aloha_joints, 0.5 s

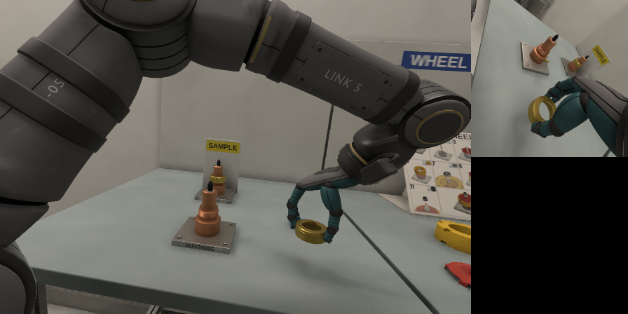R joints 28 28 -47 89 51 95 -129, 310 -304 926, 0 -1 -100, 69 72 0, 43, tips 13 10 104, 20 65 105, 5 65 106. Torso joints 437. Base. Camera -30 -207 1087, 98 11 -17, 12 -99 9
[0.495, 0.496, -0.828, 1.547, 0.892, 1.658, -2.249, 0.53, 0.013, 0.010, 0.104, 0.020, 0.065, 0.105, 0.005, 0.065, 0.106, 0.437, 0.000, 0.000, 0.000]

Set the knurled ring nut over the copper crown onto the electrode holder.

[0.312, 0.366, -0.678, 1.432, 0.632, 1.930, -2.441, 0.34, 0.014, 0.026, 0.103, 0.019, 0.057, 0.105, 0.005, 0.057, 0.103, 0.437, 0.000, 0.000, 0.000]
